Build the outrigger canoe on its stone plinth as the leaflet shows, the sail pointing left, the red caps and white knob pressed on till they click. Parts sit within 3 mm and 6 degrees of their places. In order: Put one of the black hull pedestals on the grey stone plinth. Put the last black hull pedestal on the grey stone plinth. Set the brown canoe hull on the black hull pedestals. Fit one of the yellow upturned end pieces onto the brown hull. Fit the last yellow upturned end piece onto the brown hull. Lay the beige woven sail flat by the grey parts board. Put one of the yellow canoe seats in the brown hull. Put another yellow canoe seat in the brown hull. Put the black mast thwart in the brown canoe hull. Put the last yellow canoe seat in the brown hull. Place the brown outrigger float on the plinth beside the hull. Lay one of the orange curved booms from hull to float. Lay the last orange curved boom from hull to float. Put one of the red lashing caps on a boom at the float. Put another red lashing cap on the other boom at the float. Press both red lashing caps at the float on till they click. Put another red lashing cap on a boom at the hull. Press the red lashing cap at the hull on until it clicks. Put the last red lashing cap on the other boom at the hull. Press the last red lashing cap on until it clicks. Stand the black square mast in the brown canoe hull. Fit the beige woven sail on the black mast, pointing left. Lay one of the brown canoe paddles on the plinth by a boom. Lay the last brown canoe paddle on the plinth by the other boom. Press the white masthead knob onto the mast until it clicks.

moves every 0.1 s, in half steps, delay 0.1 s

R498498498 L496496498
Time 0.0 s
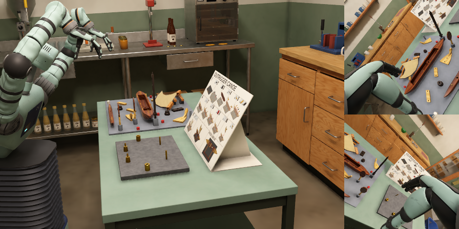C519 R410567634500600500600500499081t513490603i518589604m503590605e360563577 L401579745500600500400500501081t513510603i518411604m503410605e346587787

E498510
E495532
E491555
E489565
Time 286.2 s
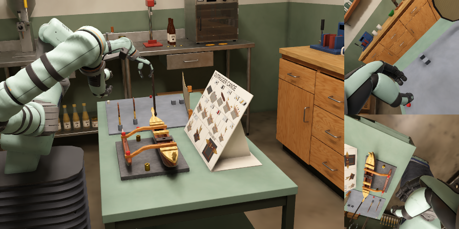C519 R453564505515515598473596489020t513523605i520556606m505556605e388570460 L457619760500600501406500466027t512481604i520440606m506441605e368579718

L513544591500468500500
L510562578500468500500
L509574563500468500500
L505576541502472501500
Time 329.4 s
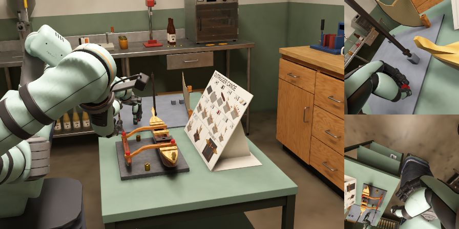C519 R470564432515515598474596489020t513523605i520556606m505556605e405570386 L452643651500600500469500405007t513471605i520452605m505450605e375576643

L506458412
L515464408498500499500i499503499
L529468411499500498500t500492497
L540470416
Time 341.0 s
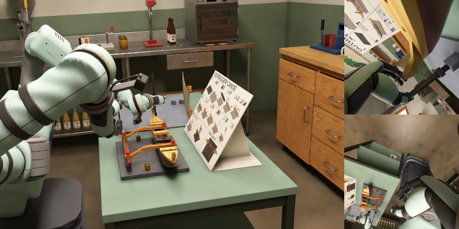C519 R470564431515515598474596489020t513523605i520556606m505556605e405570386 L474624657481512597402502480026t513480605i520442605m506441606e402585644

L498502501503500503500
hold
hold
L494498513
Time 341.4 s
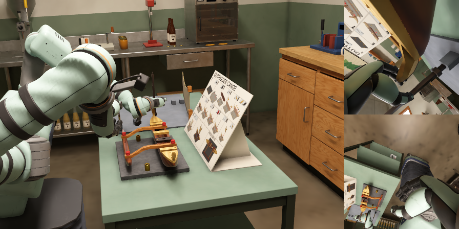C519 R470564431515515598474596489020t513523605i520556606m505556605e405570386 L474625658480510598402500480026t513480605i520442605m506441606e403586644

L490500526498498501500
L491500529
L493498525
L494498519
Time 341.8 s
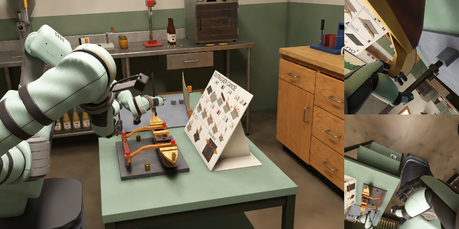C519 R470564431515515598474596489020t513523605i520556606m505556605e405570386 L473625662479511597402499479026t513480605i520442605m506441606e400585644

L495498515
hold
L498498501
hold
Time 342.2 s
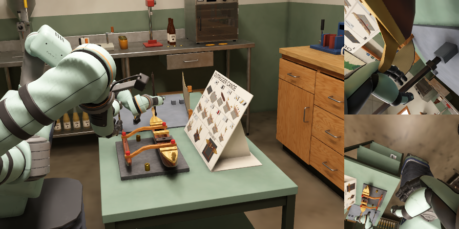C519 R470564431515515598474596489020t513523605i520556606m505556605e405570386 L472625665479511597402499479026t513480605i520442605m506441606e398585645

Lt500494500i500505500m500506500
hold
Lt500494500i500505500m500506500
Lt500495500i500505500m500506500
Lt500495500i500505500m500506500
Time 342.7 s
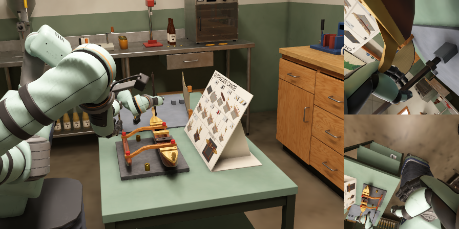C519 R470564431515515598474596489020t513523605i520556606m505556605e405570387 L472625665479511597402499479015t513474605i520446605m506447606e398585645

Lt500495500i500505500m500506500
Lt500495500i499506500m500506500
Lt500499500i499506500m500501499
Lt500495498i499502499m500503498
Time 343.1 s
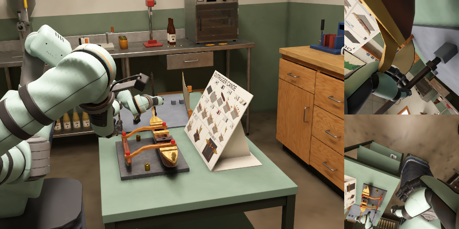C519 R470564431515515598474596489020t513523605i520556606m505556605e405570386 L472625665479511597402499479006t513471606i520452606m506453607e398585645

Lt501490496i499502498m499504497
Lt501486495i499503497m499506497
Li499505498
L498494499
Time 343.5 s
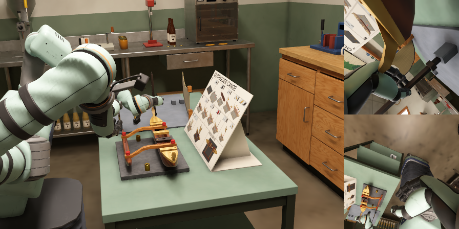C519 R470564431515515598474596489020t513523605i520556606m505556605e405570386 L472625665479511597402499479005t513470604i520452605m505453605e398585645

L498490499
L498484499
L498478499
L498470501
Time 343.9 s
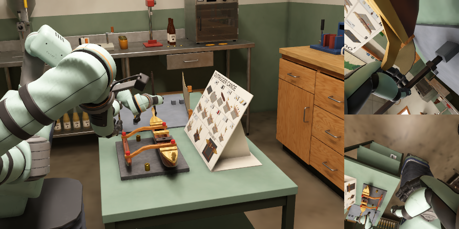C519 R470564431515515598474596489020t513523605i520556606m505556605e405570386 L472624665479511597402499479004t513470604i520452605m505453605e398584645

L498464501
L498464499
L498466499
L498474501
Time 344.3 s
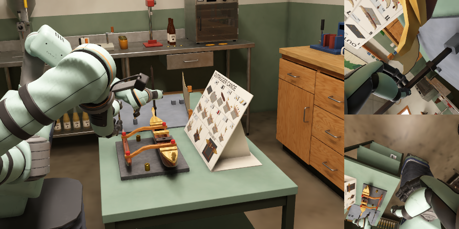C519 R470564431515515598474596489020t513523605i520556606m505556605e405570386 L472617665479511597402499479004t513470604i520452605m505453605e396582645

L498486501502500499500
L498494499
hold
hold
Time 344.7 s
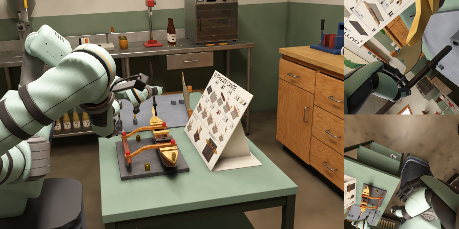C519 R470564431515515598473596489020t513523605i520556606m505556605e405570386 L472614665479510597402500479004t513470604i520452605m505453605e395581645

hold
L494476498
L493450496500502500500
L490432491500506500500
L489420486500510500500t500489497m500505498
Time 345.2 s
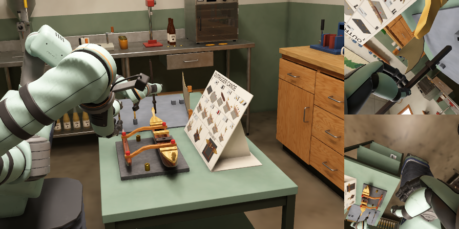C519 R470564431515515598473596489020t513523605i520556606m505556605e405570386 L472607664481510598402499481004t513470604i520452605m505453605e391579644

L494416479500514500500
L495420474499516502500
L500424465500518500500
L505430456502520501500
